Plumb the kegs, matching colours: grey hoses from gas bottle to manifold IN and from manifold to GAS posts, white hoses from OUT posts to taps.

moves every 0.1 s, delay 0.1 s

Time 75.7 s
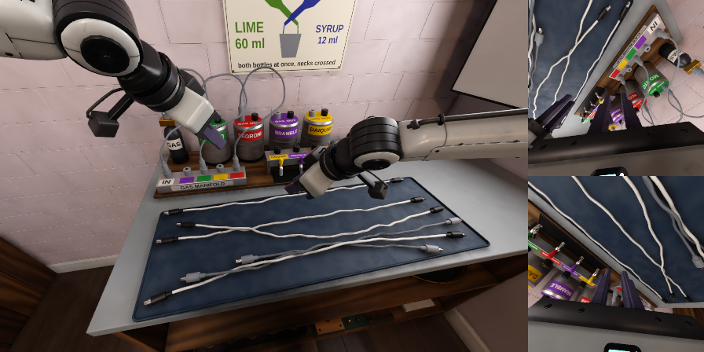C540 R522592344472582549433520429024e609520286 L473559345517581556424475560024e400493265

R548503482484488478500e502487493 L500522469482515520500
R549503482484489479500e500491496 L500522469482515520500
R550503483485489479500e497492499 L499521470482514519500
R551502483485488478500 L499521470483514519500
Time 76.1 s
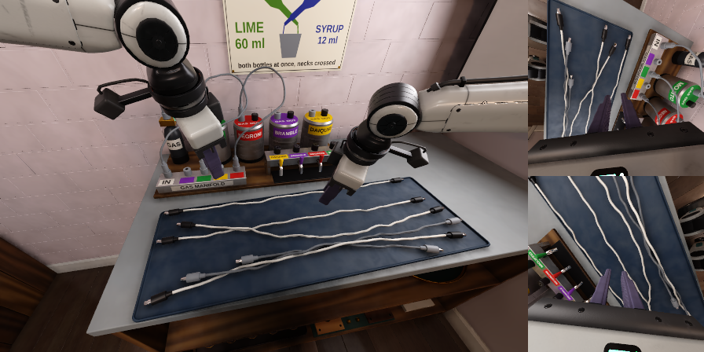C540 R543593335494597525453519414024e611515281 L473569331500596529448475582024e409493271

R550502482485489479500 L498522470483514518500
R550504482486490480500 L498524469484513517500e530505514
R550507482489491483500 L498528469486511515500e527506512
R549510481491493485500 L499532468489509513500
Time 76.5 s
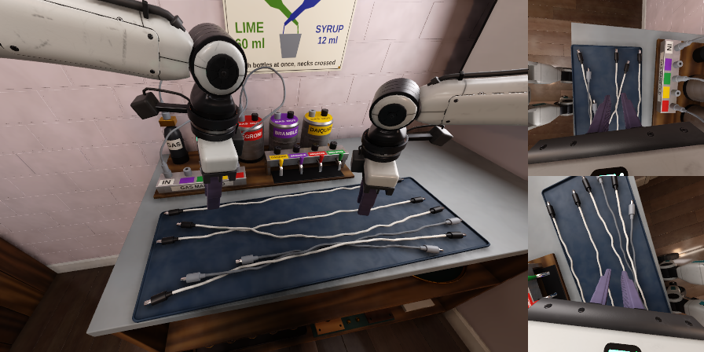C540 R565595327520598505473511404024e611513281 L473579318477597507472486595024e422494278

R548513479492494488500e515512490 L499537467491507510500
R546516479493495490500e520517486 L498539468492506508500
R541516481495496492500 L499537471493505507500
R534514484496497493500 L500533475495504505500
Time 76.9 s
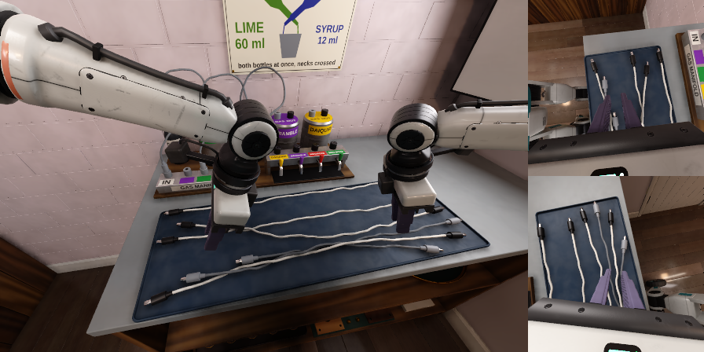C540 R588602317537593497484503401024e620520274 L472597302462592497484497599024e433501284

R524512488497498495500 L500525482497503503500
R515510492498498497500e508513494 L499518488498502502500
R508508496e504512498 L500512495
R503506499 L501507499
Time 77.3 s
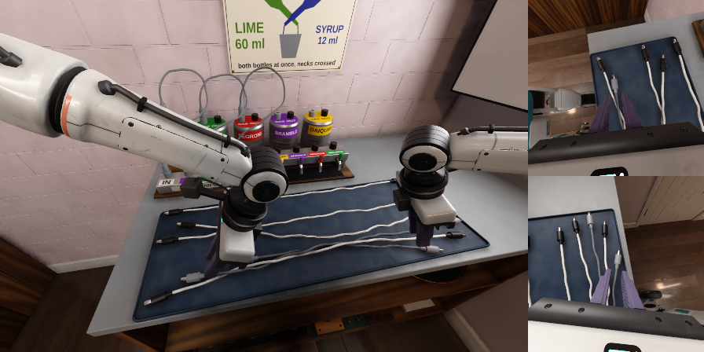C540 R595606313542591495487500401024e623525271 L472606297458591495488499599024e437506287

R500503501 L500504500
R499502501
L500501500
hold
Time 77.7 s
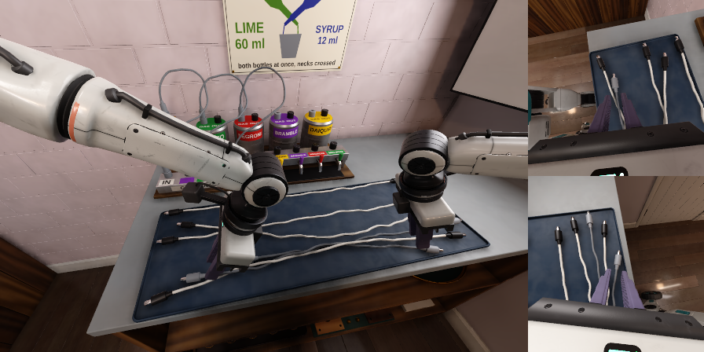C540 R595607313542591495487501401024e623525271 L472607297458591495488500599024e437507287

hold
hold
R500500500500500500497 L490500499499500500488e494497498
L479500497e485494496
L472501496
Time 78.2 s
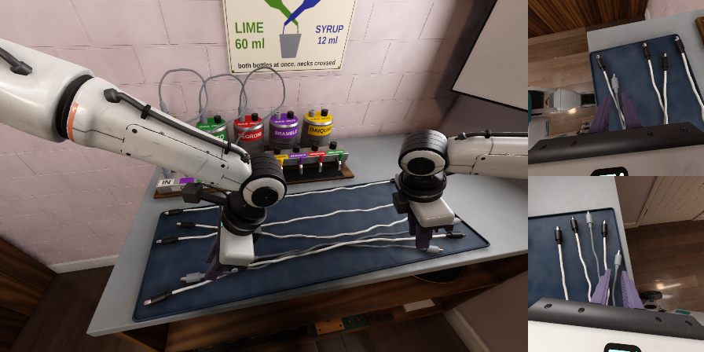C540 R595607313542591495487501401024e623525271 L470607296458591495488500599024e436506287

R501500499499500500500 L469502496500499500500
R508501498495500500500 L469504497500499501500
R515501498491501501500 L473506497
R519502497489501501500 L481507498
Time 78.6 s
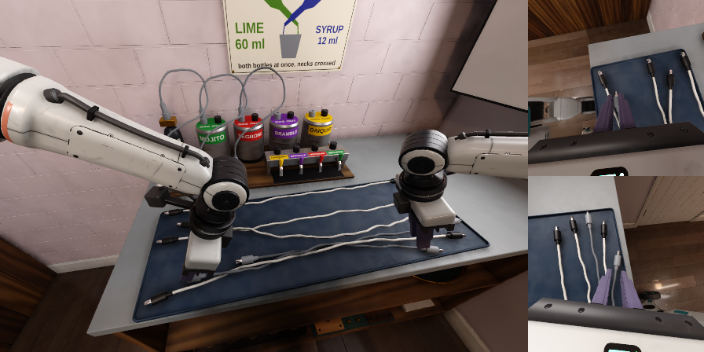C540 R597608313542591492487497401021e624525271 L457608295458591494487500599012e425505285

R520502496488500501500 L489508499
R515505498492500501500 L496510499e501503502
R509508499497500500500 L499512500e505504503
R505511499499500500500 L500511500
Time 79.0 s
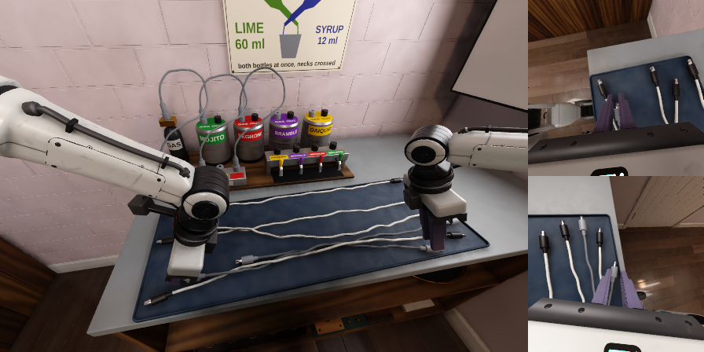C540 R604609312539589478486482403021e624527271 L452612294458590494487500599012e421506284

R502512500 L500509500
R500511501
R499508501 L500501500500500500511
R499504500
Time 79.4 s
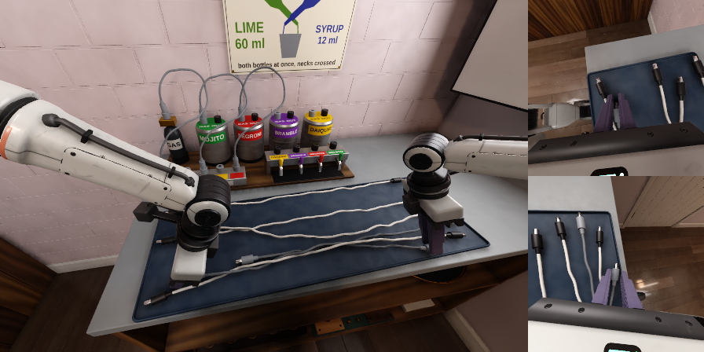C540 R606614312539589477486481403021e624528272 L451615294458590494487500599012e423508286

L500500500
hold
hold
hold
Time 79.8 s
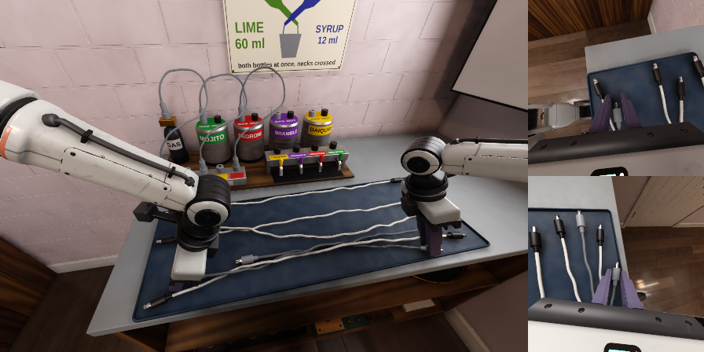C540 R605615312540589477486481403021e623529273 L451615294458590494487500599023e423508286

R500500501 L501500500
R501500502 L503500500
R501500504 L505500500
R500500505 L510500501
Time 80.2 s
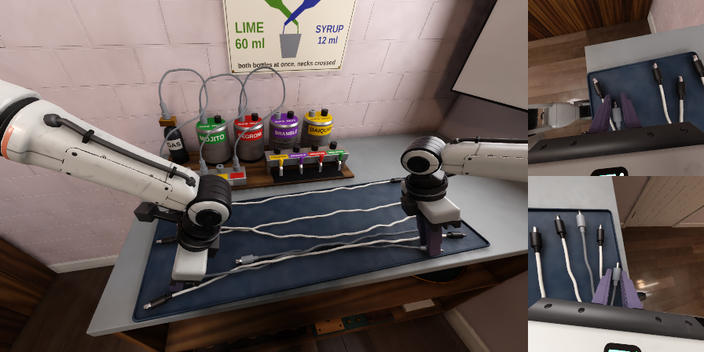C540 R606615312539589477486481403021e623529273 L452615294458590494487500599023e423508286

R500500506 L515500502
R501501504502500500500 L517500503
R501501502504500499500 L516500502
R501502500508500498500e509506489 L511500501
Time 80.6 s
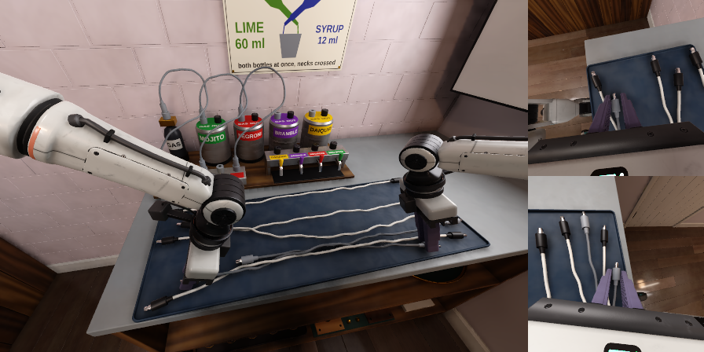C540 R606615314540589479486483402021e623529273 L458615295457590494487500599023e429509288

R500502499512500498500 L505500501
R500502499511500499500
R499501500507500500500
R500500500503500500500
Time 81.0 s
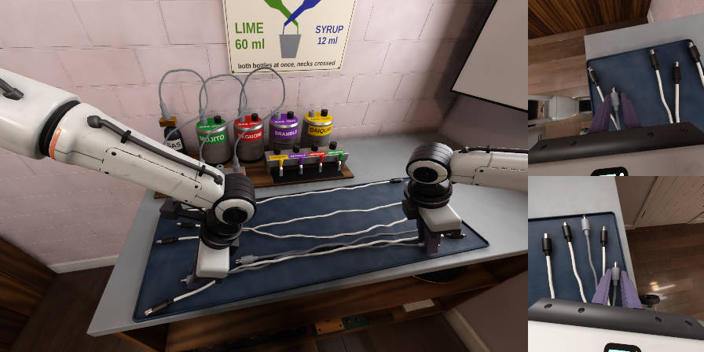C540 R606616314542590491486497401021e627531268 L461616295458590494487500599023e430510288

hold
R500500500
R500500500500500500479 L500500500500500500477
hold
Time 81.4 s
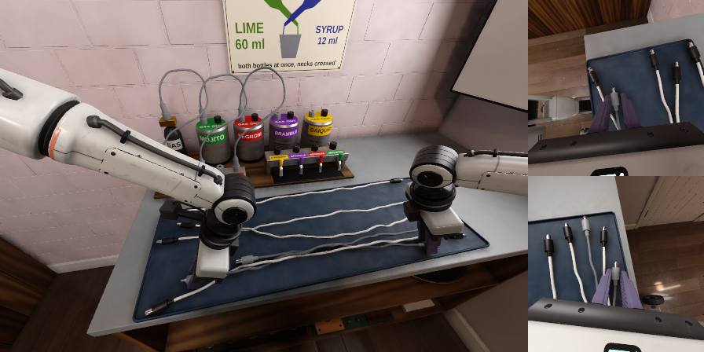C540 R606616314542591494486500401021e627531267 L461616295458590494487500599023e430510288

hold
hold
hold
hold
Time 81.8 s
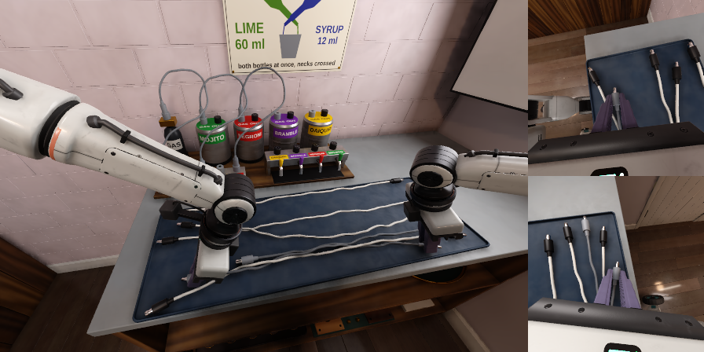C540 R606616314542591494486500401016e627531267 L461616295458590494487500599016e430510288

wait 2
R499496499 L501496499
R499490497 L502490498
R499482495 L503482497
R498475494 L503475495e498483491
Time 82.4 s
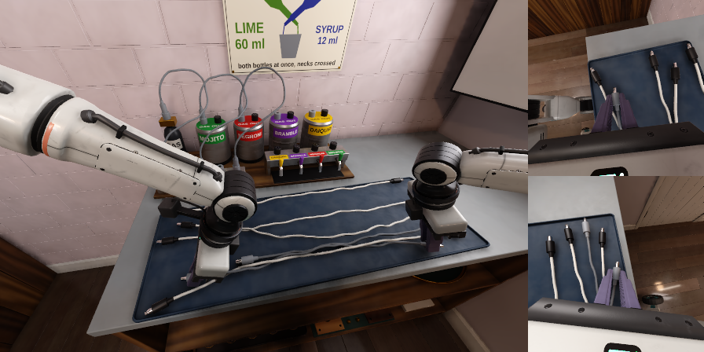C540 R606613313542591494486500401016e628531266 L461613295458590494487500599016e430509287

R498469493 L504468493
R499465491 L504464492
R499464491 L503465492
R500467492 L502468493
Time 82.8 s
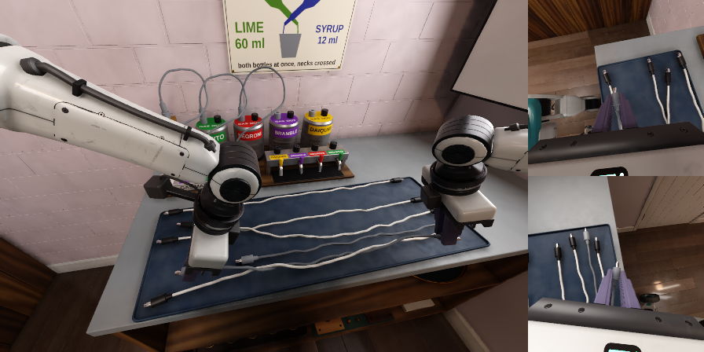C540 R605596309541591494486500401016e630529261 L463596291458591495487500599016e427499282

R500474494499500499500e500492496 L501473494e497485490
R500480496e499492498 L501479496e498488492
R500486498 L501486498e499493495
R500492500 L501492500e499496497
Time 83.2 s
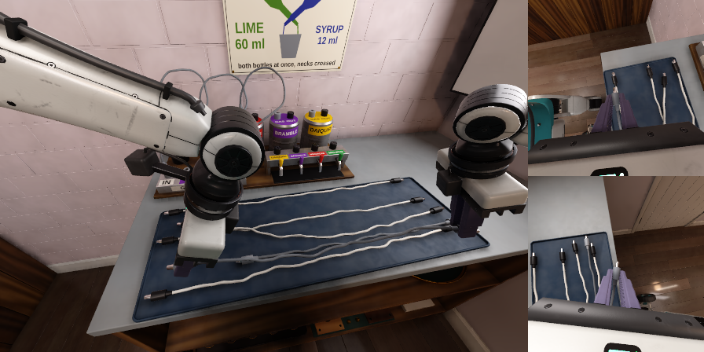C540 R605588308542590494486500401016e630527260 L464587290458590494487500599016e426494279

R500495500 L500496500
R500497500 L500498500
L500499500
hold
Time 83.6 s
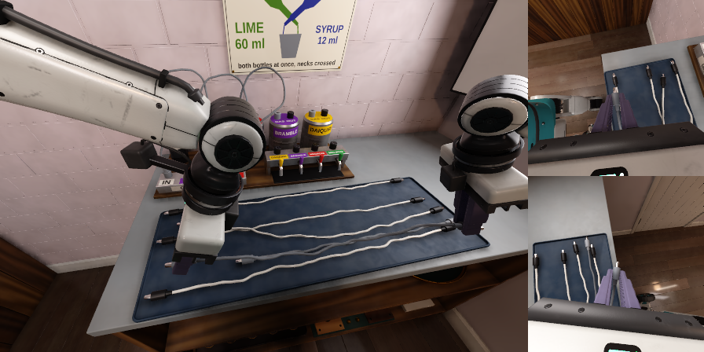C540 R605586307542590494486499401016e630526259 L464586289458590494487500599016e426493278

hold
R497496502501501501500 L499497501501498499500
R493491505501503503500 L498493503501497497500
R487483512502506506500 L496490507503493494500
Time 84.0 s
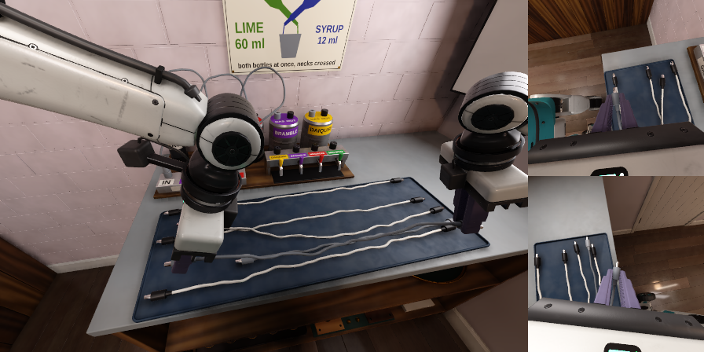C540 R604584308541591494485500401016e630526260 L463585290459591494485500599016e425493277

R481476519504509509500 L493488512505489491500
R474470525506513513500 L489486516506485487500
R469466531507515516500 L486485519507482485500
R467464534508516517500e486482513 L485485521508481484500e456503474
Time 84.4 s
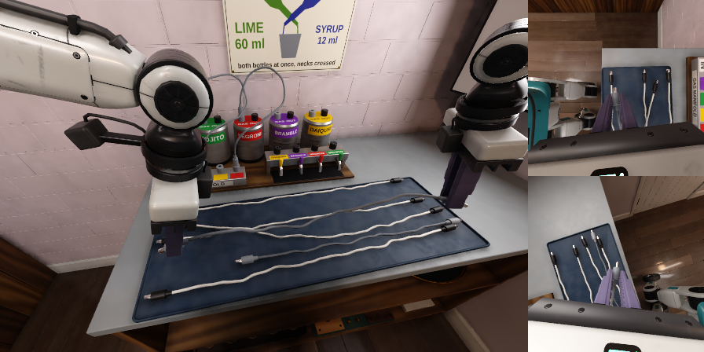C540 R595573317525597495469503405016e627521264 L460579296475597495466497594016e413492272

R466465535508517517500e486482513 L485485522509481484500e458505472
R465466536509517517500e486485513 L484486523510481484500e460510472
R464468538510516516500e487488512 L483487524511481484500e463512472
R461473540512516516500e488491511 L482489525512482485500
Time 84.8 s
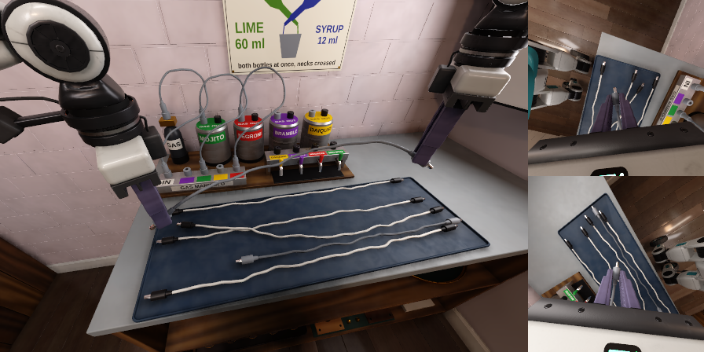C540 R578556335496600506442503418016e619512272 L452572307503600507437497577016e390497258

R458479542513515516500e489494511 L481491526514483487500
R455485545515514515500e490497510 L480493527516483488500
R452489548517514514500e490499510 L479494529518484488500
R451490548518514513500e490500510 L477495529519484489500
